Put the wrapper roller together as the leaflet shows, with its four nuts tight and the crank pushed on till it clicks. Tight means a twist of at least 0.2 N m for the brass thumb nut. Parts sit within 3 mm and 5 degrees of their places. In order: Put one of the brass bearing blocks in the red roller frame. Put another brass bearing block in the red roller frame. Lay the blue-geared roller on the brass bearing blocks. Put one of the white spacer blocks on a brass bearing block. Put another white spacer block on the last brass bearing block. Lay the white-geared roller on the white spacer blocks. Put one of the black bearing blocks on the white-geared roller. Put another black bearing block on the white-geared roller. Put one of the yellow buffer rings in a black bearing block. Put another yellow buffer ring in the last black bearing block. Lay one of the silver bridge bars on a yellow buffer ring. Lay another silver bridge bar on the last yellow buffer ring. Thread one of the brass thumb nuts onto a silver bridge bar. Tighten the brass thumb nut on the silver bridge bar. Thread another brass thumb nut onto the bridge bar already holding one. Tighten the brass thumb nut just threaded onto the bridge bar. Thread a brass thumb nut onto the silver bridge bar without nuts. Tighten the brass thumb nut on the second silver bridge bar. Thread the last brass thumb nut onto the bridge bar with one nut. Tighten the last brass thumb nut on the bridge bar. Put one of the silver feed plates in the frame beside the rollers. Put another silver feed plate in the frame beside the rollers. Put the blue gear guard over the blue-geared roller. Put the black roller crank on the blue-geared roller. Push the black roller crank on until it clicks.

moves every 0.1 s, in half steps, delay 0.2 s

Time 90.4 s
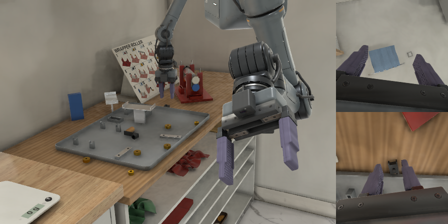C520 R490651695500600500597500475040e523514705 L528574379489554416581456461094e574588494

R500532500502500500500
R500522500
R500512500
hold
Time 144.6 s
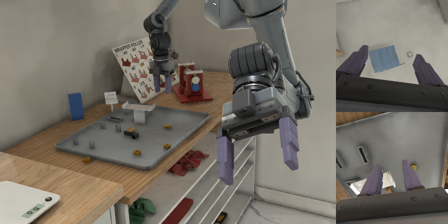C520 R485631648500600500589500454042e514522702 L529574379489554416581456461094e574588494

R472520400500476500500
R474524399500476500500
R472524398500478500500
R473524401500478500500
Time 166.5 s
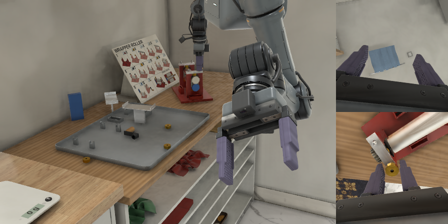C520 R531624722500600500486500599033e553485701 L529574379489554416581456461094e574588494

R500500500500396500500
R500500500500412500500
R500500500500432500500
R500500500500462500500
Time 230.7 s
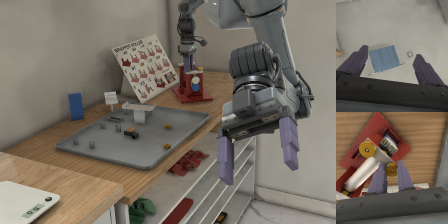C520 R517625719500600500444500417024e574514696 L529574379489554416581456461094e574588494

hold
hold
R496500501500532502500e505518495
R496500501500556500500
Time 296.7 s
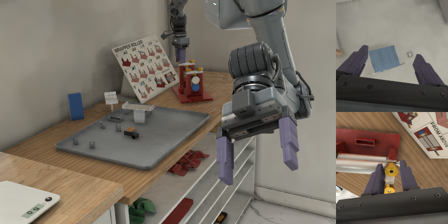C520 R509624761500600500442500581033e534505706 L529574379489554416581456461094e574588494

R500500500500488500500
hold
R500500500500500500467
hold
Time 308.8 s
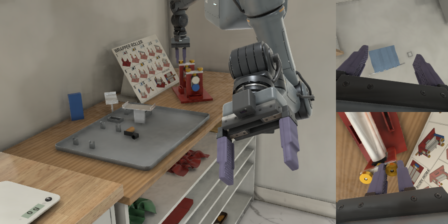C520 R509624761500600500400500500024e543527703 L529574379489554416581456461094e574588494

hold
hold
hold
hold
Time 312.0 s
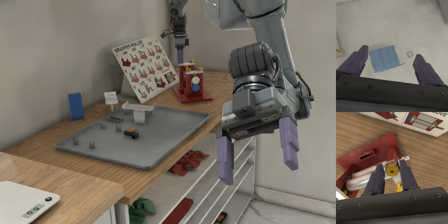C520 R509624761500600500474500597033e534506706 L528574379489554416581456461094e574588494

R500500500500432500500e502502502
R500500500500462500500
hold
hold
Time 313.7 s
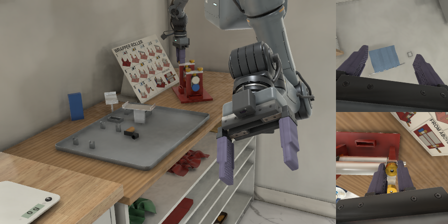C520 R509624761499600500490500600024e535506706 L529574379489554416581456461094e574588494

R498500502500610500500e508512500
R498500502500608500500
R498500500498608500500
R498500500498610500500
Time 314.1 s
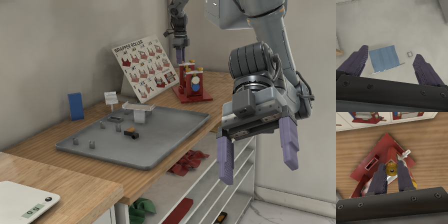C520 R509624761499600500567500574024e536508706 L529574379489554416581456461094e574588494

R498500500498610500500
R498500500498608500500e506516499
R498500500498608500500
R498500500500608500500
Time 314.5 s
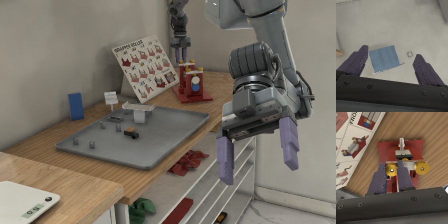C520 R509624761500600500599500510024e538510706 L529574379489554416581456461094e574588494

R498500500500608500500
R498500500498608500500e498504498
R496500499498608500500
R496500499500608500500e498498500
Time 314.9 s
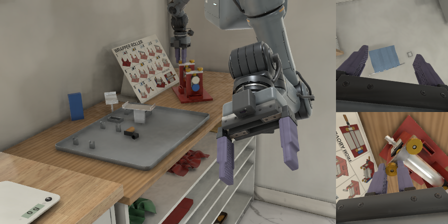C520 R509624761500600500574500433024e539512705 L529574379489554416581456461094e574588494

R496500499500608500500 Le496502501
R496500501498608500500
R496500501498608500500
R496500501500608500500
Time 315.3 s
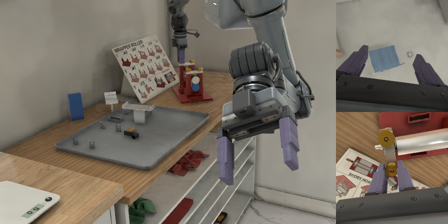C520 R509624761500600500490500400024e540513705 L529574379489554416581456461094e574588494

R496500501500608500500
R496500501500608500500
R496500501500608500500
R496500501500606500500e507526495
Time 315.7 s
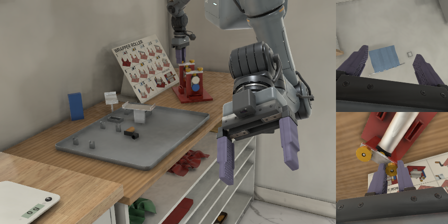C520 R509624761500600500426500432024e541516705 L529574379489554416581456461094e574588494

R496500501500590500500
R496500501500568500500
R498500502500538500500
hold
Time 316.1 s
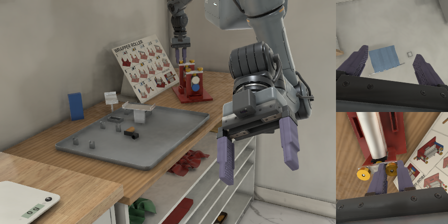C520 R509624761500600499400500494024e542521704 L529574379489554416581456461094e574588494

hold
R498500502500500500515
R498500502500500500509
hold
hold
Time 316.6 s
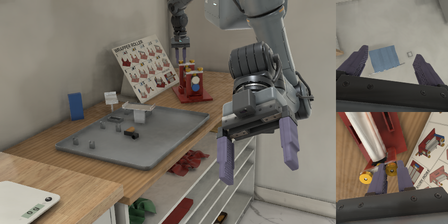C520 R509624761500600499400500500024e542521704 L529574379489554416581456461094e574588494

hold
R500500500
R500500500500494500500
R500500500500474502500
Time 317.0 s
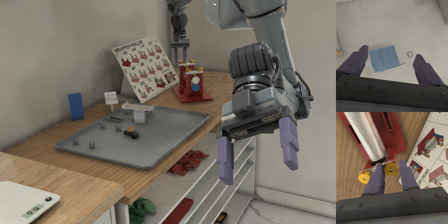C520 R509624761500600500400500500033e542521704 L529574379489554416581456461094e574588494

R500500500500450502500
R500500500502424500500
R500500500502408500500
R502500500500402500500
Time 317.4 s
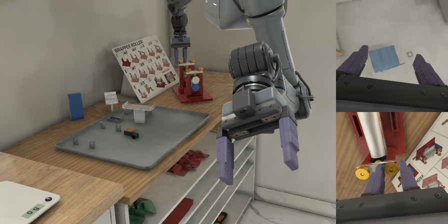C520 R508624761499600500411500455033e542519705 L528574379489554416581456461094e574588494

R500500500500400500500
R498500500500400500500
R500500500500400500500e494492501
R500500500500400500500
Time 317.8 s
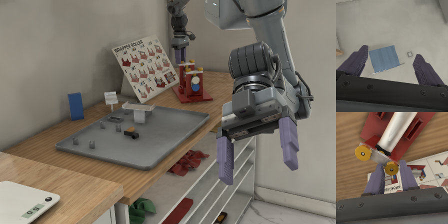C520 R508624761500600500458499409033e539514705 L528574379489554416581456461094e574588494

R500500500502400500500
R500500500502400500500
R502500500500400500500
R500500500500400500500
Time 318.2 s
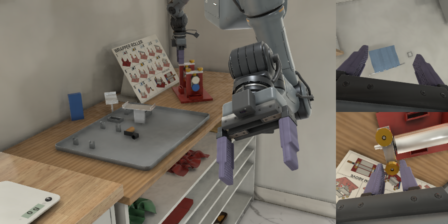C520 R509625761500600500543500410033e538512706 L529574379489554416581456461094e574588494

R500500500500400502500
R500500500500400500500
R500500500500400500500
R500500500500400500500e498498500
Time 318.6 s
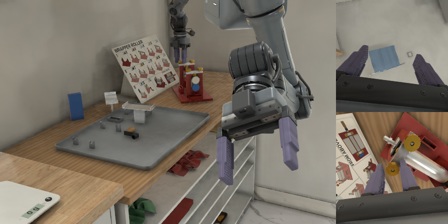C520 R509625761500600500590500456033e536509706 L529574379489554416581456461094e574588494

R502500500502400500500
R500498500502400502500
R500498500500400500500
R500500500500400500500
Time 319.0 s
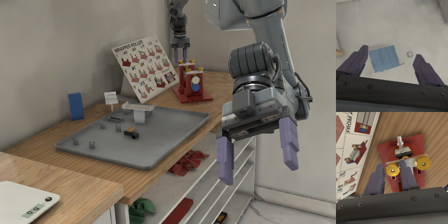C520 R509624761500600500595500531033e536508706 L529574379489554416581456461094e573589494

R498502500500400500500
R500500500500400500500
R500500500500404502500
R500500500500418502500
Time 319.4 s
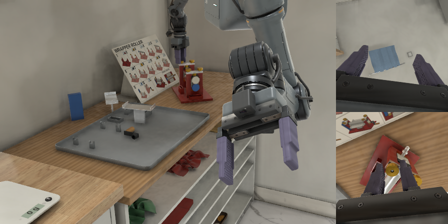C520 R508624761500600500538500593033e534506706 L528574379489554416581456461094e573589494

R500500500500436500500
R500500500500464500500
hold
hold
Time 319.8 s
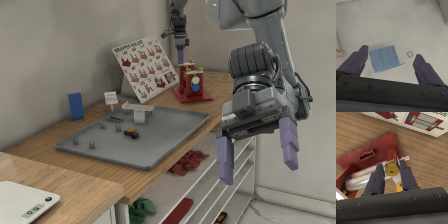C520 R508625761499600500499500600033e533505706 L528574379489554416581456461094e573589494

R500500500500502500467
hold
hold
hold
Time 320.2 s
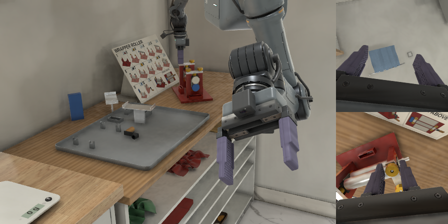C520 R508625761499600500499500600029e533505706 L528574379489554416581456461094e573589494

hold
hold
R500500500500504500500e504506501
R500500500500526500500e506506499
R500500500500554500500
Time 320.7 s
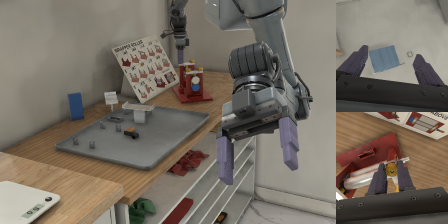C520 R508625761499600500504500600024e533505706 L528574379489554416581456461094e574588494

R500500500500582500500
R500500500500600498500
R500500500500606498500
R500500500498608500500
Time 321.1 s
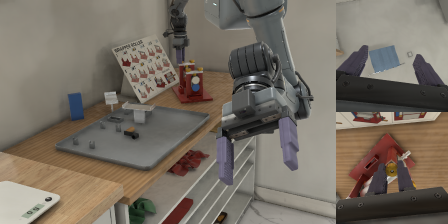C520 R509625761500600500564500577024e534506706 L529574379489554416581456461094e574588494

R500500498498608500500e510514502
R500500498498606500500
R498500498498606500500
R498500498498608500500
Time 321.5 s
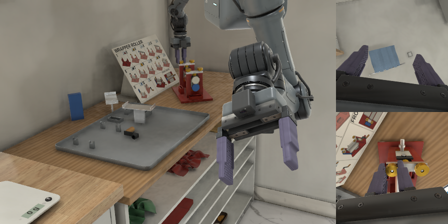C520 R509625761500600500600500506024e536508706 L529574379489554416581456461094e574588494

R496500497498608500500
R496500497498608500500
R496500497498606500500
R496500499498606500500e504518499
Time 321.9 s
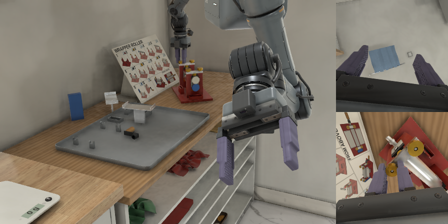C520 R509625761500600500578500437024e537510706 L529574379489554416581456461094e574588494

R494500499498608500500e502514498
R494500499498608502500e496500501
R494500501500606502500
R494500501500606500500
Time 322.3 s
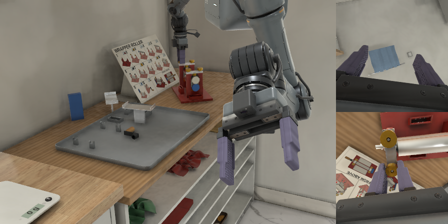C520 R509625761500600500496500400024e539511706 L529573379489554416581456461094e573589494

R494500501500608500500e496502501
R493500503500604502500
R493500503500588502500
R495500503500568500500e492496500
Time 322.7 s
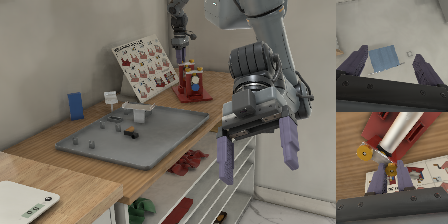C520 R509625760500600500426500433024e539512705 L529574379489554416581456461094e574588494

R495500503500540500500
hold
hold
R495500503502522502500
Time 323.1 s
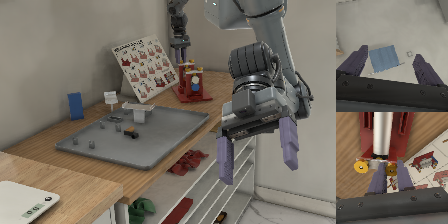C520 R509625760500600499412500452024e538511706 L529574379489554416581456461094e574588494

R495500503502540502500
R495500503500528502500
hold
R495500503502504500500
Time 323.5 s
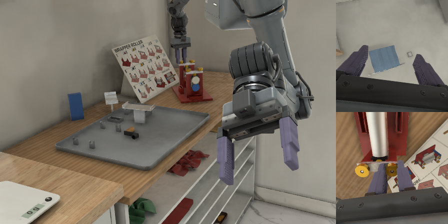C520 R509625760500600499405500469024e538512706 L529574379489554416581456461094e574588494

hold
hold
R497500504502502502515
R497500504502502502510
hold
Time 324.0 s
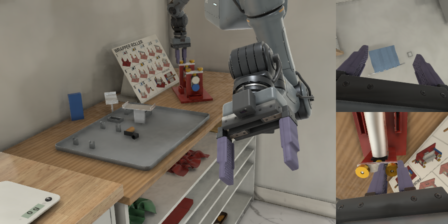C520 R509625760500600499405500470024e539512706 L529574379489554416581456461094e574588494

hold
hold
hold
hold
R500500500500500500500
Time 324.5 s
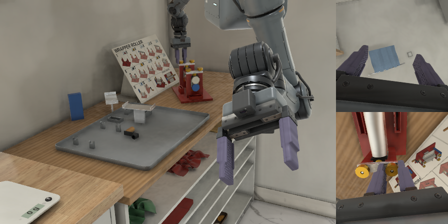C520 R509625761499600500405499470034e539512706 L528574379489554416581456461094e574588494

R500500500
hold
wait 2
R500488500
R498476498
